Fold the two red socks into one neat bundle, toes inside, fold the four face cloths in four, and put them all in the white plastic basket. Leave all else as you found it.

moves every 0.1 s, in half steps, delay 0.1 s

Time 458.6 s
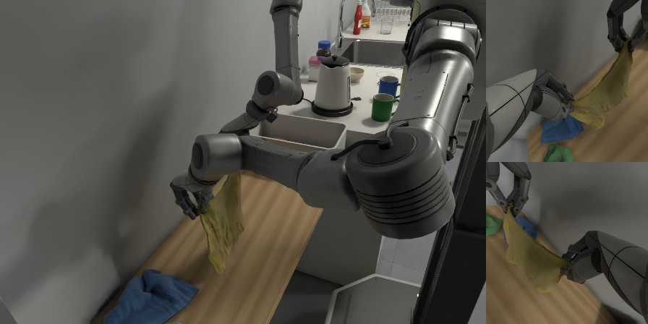C533 R487640466499600491400500506000t518549632i527560635m506558635r489554631e535532535 L467640419506600506577499437000t518452633i529443635m505443636r489449631e543565338

R520526497t503526486e495540504 L521526495t503472485
R518526496t503526486e497532494 L521526495t503472485
R522526494t503526486e498526492 L522526494t503472485
R523524492t503526486e498526492 L523524492t503472485
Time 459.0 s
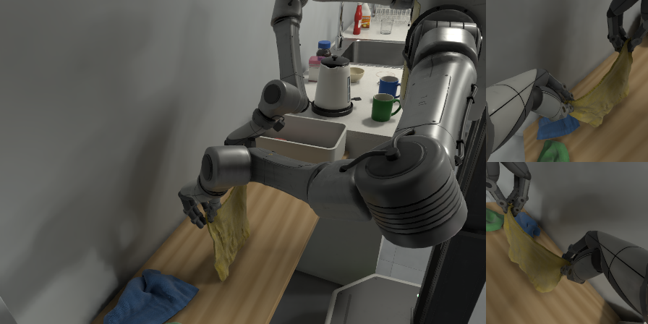C533 R491646465500600491400500506000t518549632i527560635m506558635r489554631e534541536 L471646418506600506577499437000t518452633i529443635m505443636r489449631e547569337

R524522493t503526486 L524522493t503472485
R524522493t503526486 L524520493t503472485
R524522493t503526486e497542505 L526520494t503472485
R524520493t503526486e498552508 L526520494t503472485
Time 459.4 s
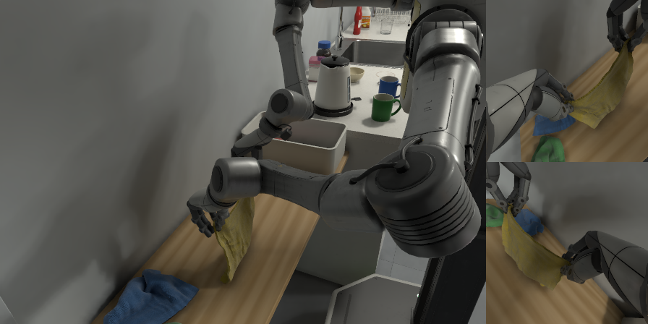C533 R495651463499600491400500506000t518549632i527560635m506558635r489554631e533547536 L476651416506600506577499437000t518452633i529443635m505443636r489449631e550571336

R526520494t503526486 L527520492t503472485
R527520492t503526486 L525520491t503472485
R528520490t503526486 L526518489t503472485
R528518490t503526486 L528520490t503472485
